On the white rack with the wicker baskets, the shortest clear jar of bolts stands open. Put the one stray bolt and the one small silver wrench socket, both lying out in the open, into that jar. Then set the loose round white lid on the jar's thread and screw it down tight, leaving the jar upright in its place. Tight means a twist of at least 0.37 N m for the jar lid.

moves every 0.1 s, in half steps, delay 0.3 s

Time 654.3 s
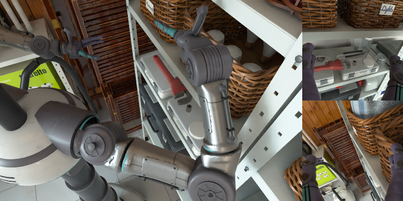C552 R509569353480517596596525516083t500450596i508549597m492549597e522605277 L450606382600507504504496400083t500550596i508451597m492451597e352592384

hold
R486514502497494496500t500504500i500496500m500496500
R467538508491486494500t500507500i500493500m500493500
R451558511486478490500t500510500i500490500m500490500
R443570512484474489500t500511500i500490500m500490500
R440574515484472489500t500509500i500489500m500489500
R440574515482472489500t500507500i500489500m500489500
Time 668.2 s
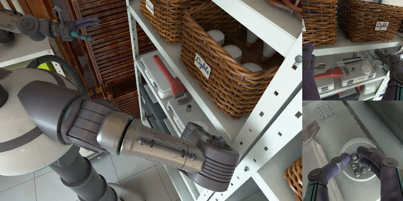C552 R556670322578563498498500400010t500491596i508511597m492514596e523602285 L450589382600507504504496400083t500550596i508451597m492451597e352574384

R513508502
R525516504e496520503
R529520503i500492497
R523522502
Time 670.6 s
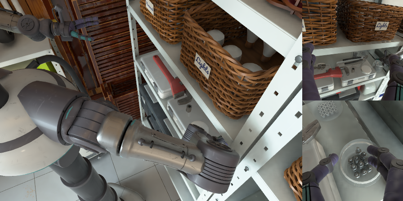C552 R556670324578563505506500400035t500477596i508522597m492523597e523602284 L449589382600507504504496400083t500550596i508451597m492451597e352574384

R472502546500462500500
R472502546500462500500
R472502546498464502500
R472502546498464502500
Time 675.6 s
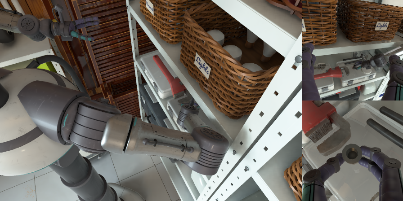C552 R530671371522564573596500471015t500486596i508513597m492511597e522610296 L450589382600507504504496400083t500550596i508451597m492451597e352574384

R506500489500510500500
R512500476500520500500
R516498463500528500500
R519498456500532500500
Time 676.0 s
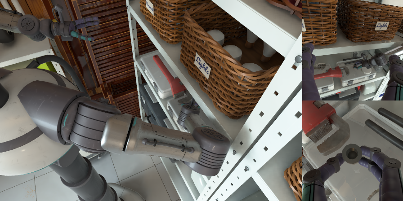C552 R531670370523564573596500470015t500486596i508513597m492511597e522609295 L450589382600507504504496400083t500550596i508451597m492451597e352574384

R522498451502536500500
R521500449502538500500
R523500449500538500500e496496480
R523498449500538500500
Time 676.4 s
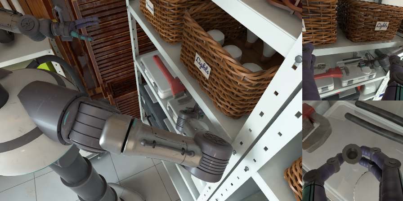C552 R535670362538564567587500451015t500486596i508513597m492511597e522608291 L450589382600507504504496400083t500550596i508451597m492451597e352574384

R523498449500540500500
R523500449500540500500
R523500449500538500500
R523498449500538498500
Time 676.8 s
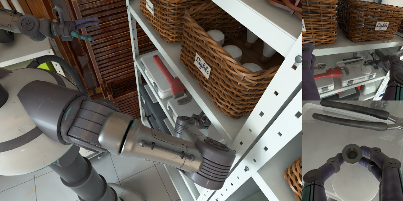C552 R540670351555564554570500429015t500486596i508513597m492511597e522606287 L450589382600507504504496400083t500550596i508451597m492451597e352574384

R524498451500538498500
R524500451500538500500
R524500451500538500500
R522500451500538500500
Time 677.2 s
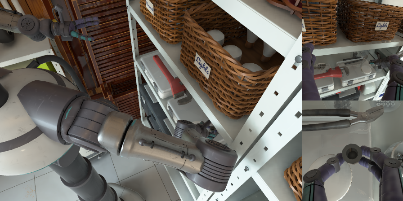C552 R546670340568563536547500412015t500486596i508513597m492511597e522604286 L450589382600507504504496400083t500550596i508451597m492451597e352574384

R520498454500536500500
R521498458500532500500
R518498464500528498500i500488495m500491497
R515500469500524498500
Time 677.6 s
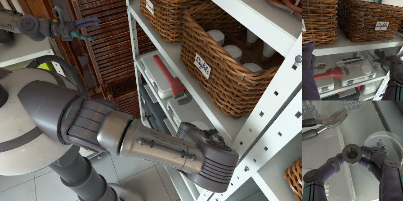C552 R551670330576563516521500402015t500486596i508513597m492511597e523603285 L450589382600507504504496400083t500550596i508451597m492451597e352574384

R513500473500520500500
R510498478500516500500
R506498489500510500500
hold
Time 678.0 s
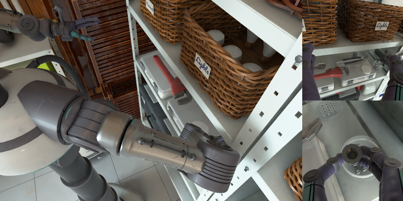C552 R555670322578563501501500400015t500486596i508513597m492511597e523602285 L450589382600507504504496400083t500550596i508451597m492451597e352574384

R500500500
hold
R500502500
R506512497
R511524496
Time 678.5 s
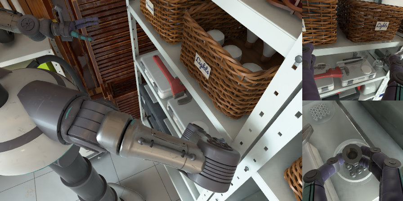C552 R556670320578563496495500400015t500486596i508513597m492511597e523601284 L450589382600507504504496400083t500550596i508451597m492451597e352574384

R509528496
R504524497t500510496i500491497m500493498
R500514498t500504499i500497499m500498499
R500504500t500499500i500501500m500501500
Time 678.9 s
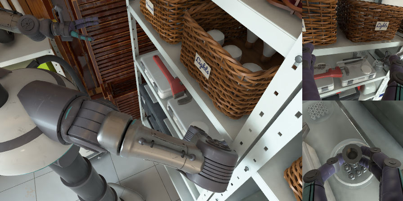C552 R558673320578563496495500400015t500486596i508513597m492511597e522603285 L450589382600507504504496400083t500550596i508451597m492451597e352574384

hold
Rt500499500i500501500m500501500
Rm500501500
Rt500497500i500503500m500503500
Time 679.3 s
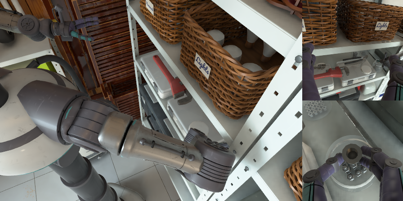C552 R558676319578563496495500400018t500485596i508515597m492513597e522606286 L450589382600507504504496400083t500550596i508451597m492451597e352574384

Rt500495500i500505500m500507500
hold
hold
hold
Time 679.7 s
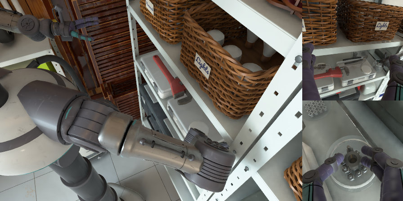C552 R558676319578563496495500400021t500483596i508516597m492515597e522606286 L450589382600507504504496400083t500550596i508451597m492451597e352574384

hold
Rt500499500i500501500m500501500
R500496500t500495500i500505500m500505500
R500492502t500492500i500508500m500508500
R498488502t500489500i500511500m500511500
R498488502t500489500i500512500m500512500
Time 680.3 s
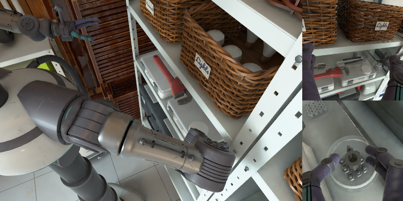C552 R558676319578563496495500400030t500479596i508520597m492520597e522606286 L450589382600507504504496400083t500550596i508451597m492451597e352574384

R498490502t500488500i500512500m500512500
R500492502t500488500i500512500m500512500
Rt500488500i500512500m500512500
Rt500490500i500512499m500512499
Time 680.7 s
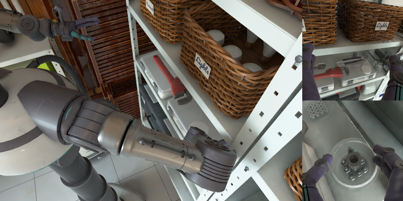C552 R558674320578563496495500400051t500469596i508530597m492531597e522604286 L450589382600507504504496400083t500550596i508451597m492451597e352574384

Rt500492499
Rt500496500
Rt500498500i500501500m500501500
hold
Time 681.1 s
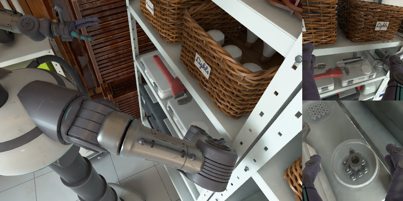C552 R558673320578563496495500400080t500454596i508545597m492546597e522604285 L450589382600507504504496400083t500550596i508451597m492451597e352574384

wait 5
Lt500501499i500499499m500499499
Lt500508496i500492496m500492496
Lt500516490i500484490m500484490
Lt500520485i500479485m500479485
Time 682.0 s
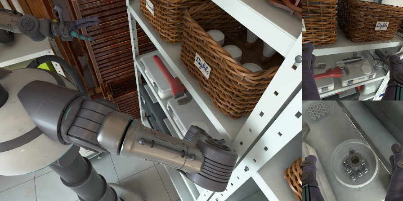C552 R558673320578563496495500400083t500450596i508549597m492550597e522604285 L450589382600507504504496400083t500550596i508451597m492451597e352574384

Lt500516486i500483486m500483486
hold
hold
hold
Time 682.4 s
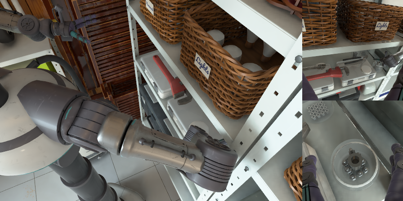C552 R558673320578563496495500400083t500450596i508549597m492550597e522604285 L450589382600507504504496400083t500567585i508434586m492434586e352574384

hold
R502512500
R504526499
R502530500
R500528500e492526503
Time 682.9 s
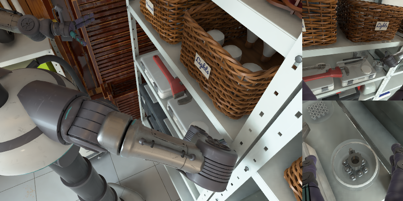C552 R558673320578563496495500400083t500450596i508549597m492550597e522604285 L450589382600507504504496400083t500573579i508428580m492428580e352574384

R500524500e492524501
R500518500
R500508500
hold
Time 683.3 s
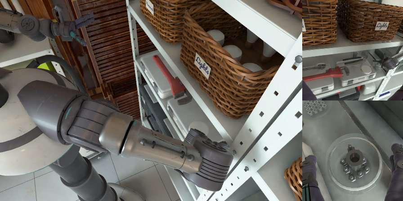C552 R559679320578563496495500400083t500450596i508549597m492550597e521609287 L450589382600507504505496400083t500573579i508427580m492427580e352574384

hold
Rt500502500i500498500m500498500
Rt500505500i500495500m500495500
Ri500495500m500495500
R500500500t500504500i500495500m500495500
Rt500504500i500496500m500496500
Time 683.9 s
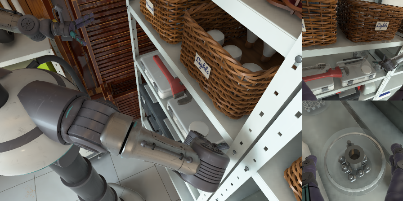C552 R559681320578563496495500400083t500451596i508548597m492548597e521611287 L450589382600507504504496400083t500573579i508427580m492427580e352574384

Ri500495500m500496500
Rt500503500i500496500m500496500
Rt500503500i500496500m500496500
Ri500496500m500496500
Rt500503500i500495500m500501500
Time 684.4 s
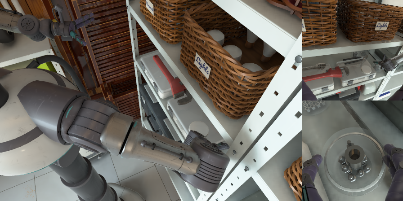C552 R559681320578563496495500400071t500458596i508540597m492541597e521611287 L450589382600507504504496400083t500573579i508427580m492427580e352574384

Rt500499500i500499500m500500499
Rt500511501i500492501m500491501
Rt500523499i500483500m500481500
Rt500532496i500476498m500475499
R500498500i500476498
R498486498t500531495i500474497m500475498
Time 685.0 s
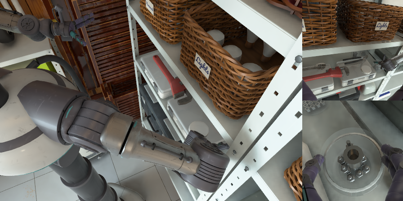C552 R559681320578563496495500400066t500461597i508537597m492538597e521611287 L450589382600507504504496400083t500573579i508427580m492427580e352574384

R496472499
R492464499
R492462499
R494474499
hold
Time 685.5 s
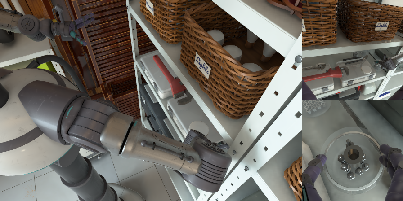C552 R558679320578563496495500400063t500462597i508536597m492537597e521609286 L450589382600507504504496400083t500573579i508427580m492427580e352574384

hold
hold
R483480497500496500500 L502506514500496498500t500497503i500503503m500503503
R467460496500490500500 L505516530499490496500t500496505i500505505m500505505
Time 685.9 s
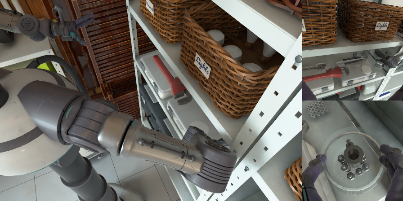C552 R557674320578563496495500400063t500462596i508536597m492537597e522604285 L450589382600507504504496400083t500573579i508427580m492427580e352574384

R455448498500480500500 L509524541499486494500t500496504
R452446507500474500500 L511528549501484494500i500505504m500505504
R463460523500468500500 L512534557501480494500t500499501i500504503m500504503
R478480536500464500500 L511542561501478494500t500498501i500504502m500504502
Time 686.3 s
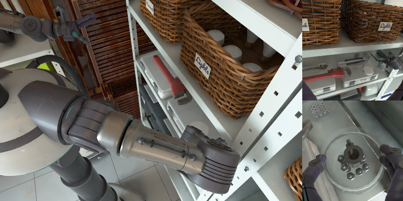C552 R553668319578563500500500400063t500462596i508536597m492537597e523598283 L450591386599505509509496401083t500570582i508430583m492430583e354578385

R485490543500462500500 L509548559501478492500i500502501m500502501
R482490548500462500500 L508552555501480492500t500498501
R468492557502464500500 L505558552503480491500
R453494565502466500500 L501564549503480491500t500497502i500503502m500503502
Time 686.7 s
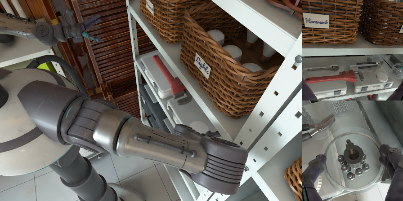C552 R546662325575563519525500403063t500462596i508536597m492537597e523593281 L453599399597500523523496403083t500568584i508435587m492435587e357587388

R440494574500466500500 L499568541505480493500t500498502i500499500m500499500
R433494577500468500500 L496570533505482493500i500499500m500499500
R427494578500470500500e492562524 L494574525505484493500i500499499m500499499
R427494578500472500500e491564528 L493578518505486493500
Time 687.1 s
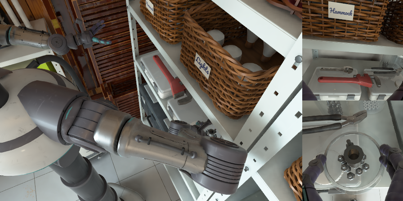C552 R539661336569563536546501411063t500462596i508536597m492537597e523595282 L454610408593494535535495406083t500566585i508436587m492436587e360596388

R429494578500472500500 L489578508505490493500
R427494580502470500500 L487578498507492495500
R427496578500470500500 L486578490507492495500
R426494576500470500500 L485576482505494495500
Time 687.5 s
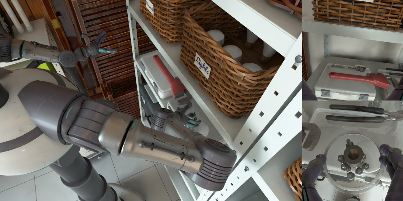C552 R524660352559563550565500424063t500462596i508536597m492537597e522607287 L453626414588488546546497411083t500564586i508436587m492436587e364608387

R425494570500468500500e477542551 L483574473505498495500
R423494560500466500500e478536545 L484570466505500495500
R421492549500464500500e480526538 L485566460503502495500
R422492538502462500500 L484562456504504497500
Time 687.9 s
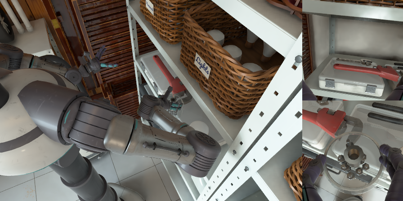C552 R508659369547563562580500440063t500462596i508536597m492537597e519618298 L450642413585483550550499414083t500564586i508437587m492437587e368618384

R423492534502462500500 L484556456504504497500
R425492534500462500500 L484550456502504498500
R427492533500464500500 L484542456502506498500
R430494531500466500500e482510536 L486538458502506498500
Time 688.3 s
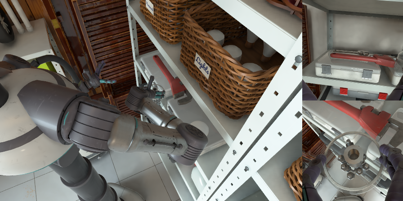C552 R491658380529563572593500463063t500462596i508536597m492537597e514624307 L446656405585478548549500413083t500564586i508437587m492437587e371626379

R438494527500470500500e482510534 L489534461502506498500
R444494526500472502500e485506531 L489530463500504498500
R451494523500476502500 L490524467500504498500
R458494518500480500500 L491522471500504498500
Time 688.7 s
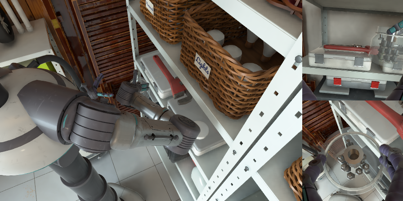C552 R475657387509563577599500488063t500462596i508536597m492537597e510626315 L444666396586476544546501411083t500564586i508437587m492437587e373632374

R466496514500484500500 L491518475500504498500
R472496513500486500500 L494514481
R485498507500492500500 L496508489500502500500
hold
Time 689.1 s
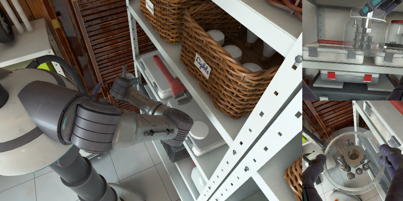C552 R464656392495563577600500506063t500462596i508536597m492537597e507627321 L442672388587475541543500410083t500564586i508437587m492437587e374635370

R500498498
L500500500
hold
hold
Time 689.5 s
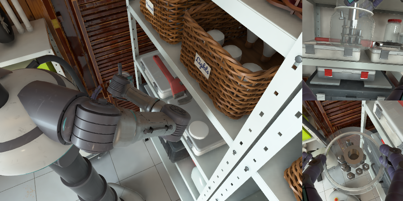C552 R460656394490563577599500513063t500462596i508536597m492537597e506626324 L441674386588474540541499409083t500564586i508437587m492437587e375637369

L520494509t500498501i500501501m500501501
L542488519t500498502i500502501m500502501
L553484525502500500500t500491506i500507505m500507505e533498502
L556482527t500500501i500500501m500500501e535498500
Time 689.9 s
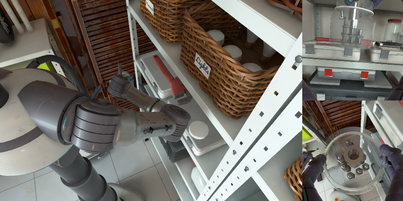C552 R460655394490563577599500513063t500462596i508536597m492537597e506626324 L441674386588474540541499409083t500564586i508437587m492437587e375637368

L551484523t500493504i500505503m500505503
L542486521t500502498i500499499m500499499
L535490516
L526492511
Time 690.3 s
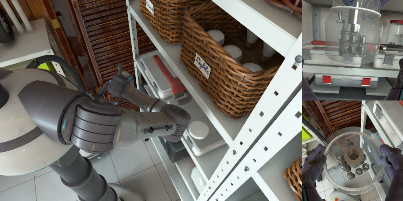C552 R460655394490563577599500512063t500462596i508536597m492537597e506626324 L451671391588474540541500409083t500559590i508440590m492440590e382636369

L515494505t500502499
hold
hold
Lt500498501i500501501m500501501
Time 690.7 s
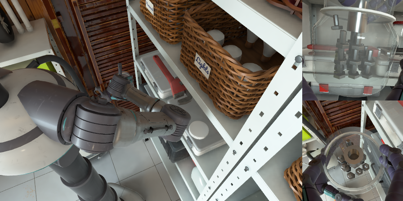C552 R460655394490563577599500512063t500462596i508536597m492537597e506626324 L459669395588474540541500409083t500561589i508440590m492440590e388636369

Lt500495503i500505503m500505503
Lt500495503
Lt500496503i500504503m500504503
Lt500496503i500503503m500503503
Lt500496503i500503503m500503503
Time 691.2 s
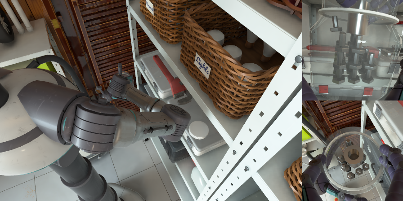C552 R460655394490563577599500512063t500462596i508536597m492537597e506626324 L459668395588474540541500409083t500560590i508440590m492440590e389635369

Lt500496503i500505503m500505503
Lt500496502i500508503m500508503
Lt500495502i500509502m500509502
Lt500495501i500506501m500506501
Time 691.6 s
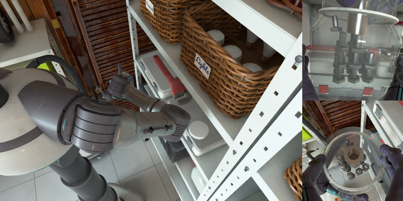C552 R460655394490563577599500512063t500462596i508536597m492537597e506626324 L459668395588474540541500409083t500555593i508444594m492444594e389635369

Lt500501499m500498499
Lt500489504i500511504m500511504
Lt500474505i500522504m500524504
Lt500461503i500532503m500533503
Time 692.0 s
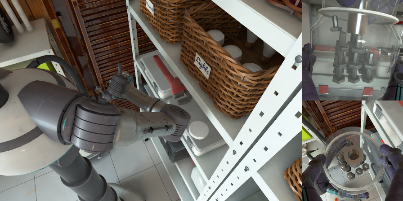C552 R460655394490563577599500512063t500462596i508536597m492537597e506626324 L459668395588474540541500409083t500550595i508452596m492452596e389635369

hold
Lt500461502i500534500m500532501
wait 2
R500500500t500516500i500487500m500487500
Rt500501500i500500501m500500501
